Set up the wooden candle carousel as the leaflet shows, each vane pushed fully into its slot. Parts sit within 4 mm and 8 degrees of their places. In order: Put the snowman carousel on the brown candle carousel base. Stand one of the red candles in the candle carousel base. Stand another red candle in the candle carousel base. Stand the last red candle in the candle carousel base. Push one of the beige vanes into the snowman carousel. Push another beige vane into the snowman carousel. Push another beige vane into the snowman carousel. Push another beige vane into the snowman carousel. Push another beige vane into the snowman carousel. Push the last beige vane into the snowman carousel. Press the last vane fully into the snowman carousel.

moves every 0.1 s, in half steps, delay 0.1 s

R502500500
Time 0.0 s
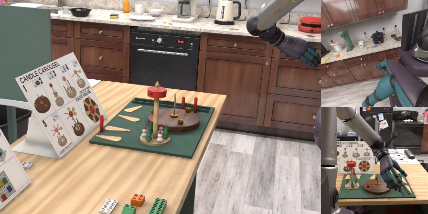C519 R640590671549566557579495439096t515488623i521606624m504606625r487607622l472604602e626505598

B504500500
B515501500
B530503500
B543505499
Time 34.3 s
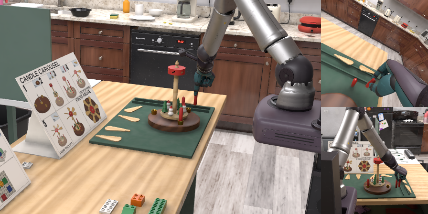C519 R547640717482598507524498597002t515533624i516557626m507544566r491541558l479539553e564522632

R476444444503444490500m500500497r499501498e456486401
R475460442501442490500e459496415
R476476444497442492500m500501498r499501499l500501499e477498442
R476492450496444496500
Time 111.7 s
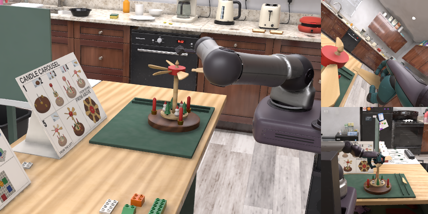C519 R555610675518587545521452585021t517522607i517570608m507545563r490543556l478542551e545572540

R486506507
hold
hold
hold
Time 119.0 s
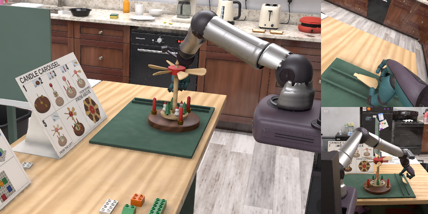C519 R522656744463591482528529592028t516517607i516577607m507544574r490540566l478539560e544561647

R502524498
R502512498
hold
hold
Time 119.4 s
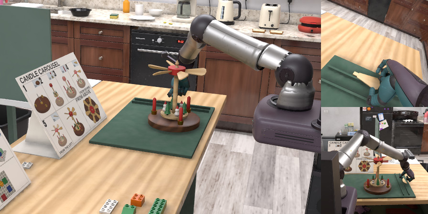C519 R522660744463591482528530591028t516517607i516577607m507544574r490540566l478539560e544565649

hold
R502500498
hold
R502500496
hold
R500498494
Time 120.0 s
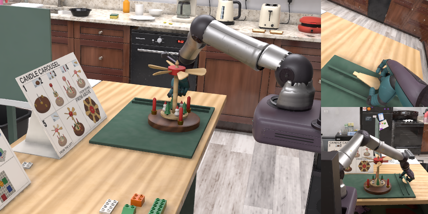C519 R522661744463591482528530591028t516517607i516577607m507544574r490540566l478539560e544565649

hold
hold
hold
R500510498
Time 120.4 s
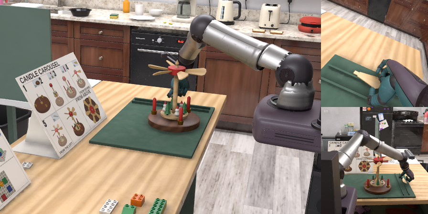C519 R521661743463591482528530591028t516517607i516577607m507544574r490540566l478539560e544565648

R500520500
R500526502
R502522504
R504516506
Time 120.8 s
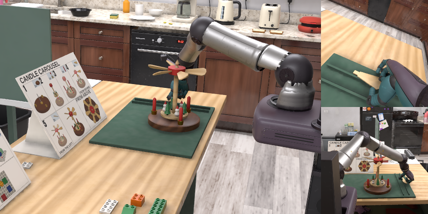C519 R521664744463591482528530591028t516517607i516577607m507544574r490540566l478539560e544566649

R505508508
hold
hold
hold
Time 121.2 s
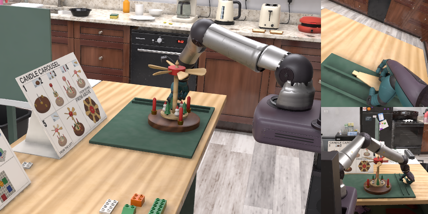C519 R522666745463591482528530591028t516517607i516577607m507544574r490540566l478539560e545568651

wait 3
R502496500
hold
hold
R500498498t501506499i500495500
R500500498
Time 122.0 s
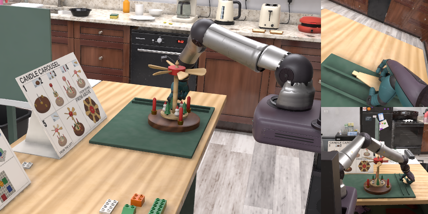C519 R522666745463591482528530591028t516517607i516577607m507544574r490540566l478539560e545568651

R500502498i500495500
R502502498t500502500i500495500
R502502498i501495500
Rt499497500i500499500
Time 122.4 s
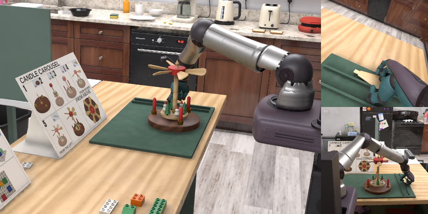C519 R522666745463591482528530591020t517522606i517571608m507544574r490540566l478539560e545569651

Rt500501499i501497499r500500499l501500499
R502496498t500506498i501494497m500500497r500500497l501500497
R502486498t500509498i501492497
R502472498t500508498m500500497r500500497
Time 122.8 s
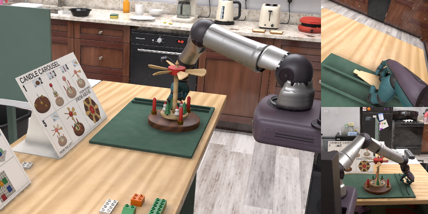C519 R522666745463591482528530591020t517522606i517569607m507544571r490540563l479539557e545568651

R502464498t501510497i502489496m500500497r500500497l501501497
R502462498i502488496m500500497
R502470498t500510497m500500497r500500497
R502478498m500500497r500501497l500500498
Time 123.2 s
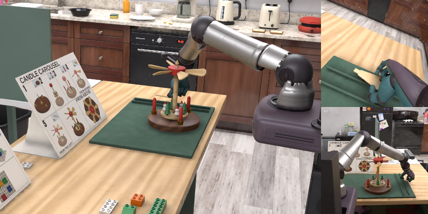C519 R522661745463591482528530591019t518522607i517569608m507544568r490540561l479540555e545566650

R500484498
Rm500500497r500501498l500500498
hold
hold
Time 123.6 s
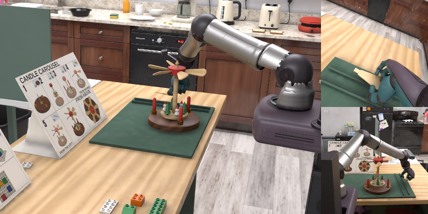C519 R522658745463591482528530591019t517522607i517569608m507544565r490541558l479540553e545564649

R504480498504496502500m500501498r499501499l500501499
R506460496508492503500e503468488
R513432491517484507500e513434481
R523416482523478508500r500501499l500501499e531404480
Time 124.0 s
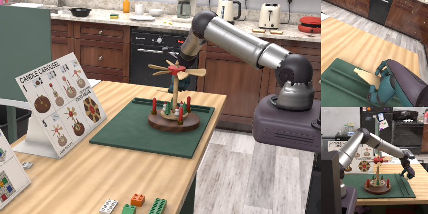C519 R522654745462591483525527593020t517522607i517569608m507545563r490542557l478541552e545561649

R532410475525474508500
R538414471525474506500
R540424469524474504500
R540430467522476502500
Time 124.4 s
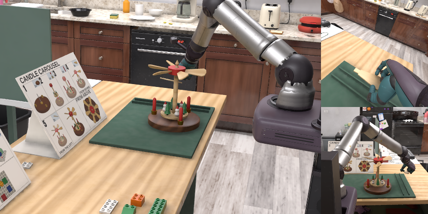C519 R528638741460591492507512599020t517522607i517569608m507545563r490542556l478542551e557538645

R540438467522478500500
R538442467520478500500e584428492
R536448469518478501500e577440490
R534450469518478499500e569450487
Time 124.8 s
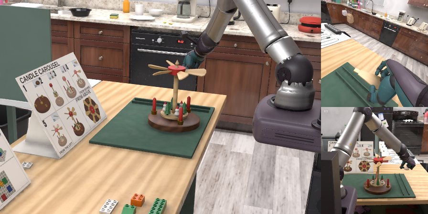C519 R534629736460592498496500600019t517522607i517569608m507545563r490542556l478542551e569527644

R536450467518478497500
R539448463520474496500
R544444452524468494500
R546440444529462492500
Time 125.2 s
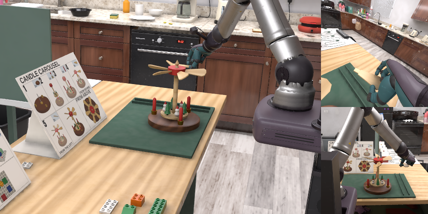C519 R540620731461592503482489598019t517522607i517569608m507545563r490542556l478542551e580518640

R545440436535456491500
R541448431538452493500
R533466427538450499500
R525480430540450505500
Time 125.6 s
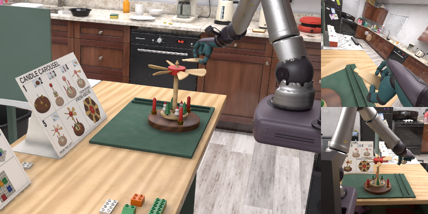C519 R547610720464592512456471585019t517522607i517569608m507545563r490542556l478542551e587510631

R513494437539454511500
R502502446537462515500
R488510453529472514500
R479512461519482511500
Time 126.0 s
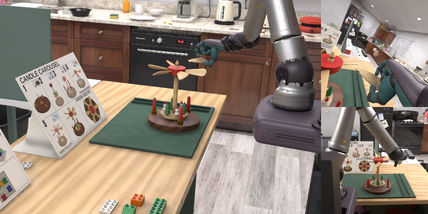C519 R549609709454586523439450562019t517523607i517569608m507545563r490542556l478542551e589509629

R478512470510490505500
R480510477
R489504487t498509496i502488494r500501500
R495502492
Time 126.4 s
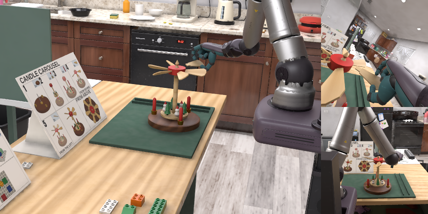C519 R544611704450582526437445555019t517523607i517569608m507545563r490542556l478542551e588510632

hold
hold
hold
R500498498502502498500
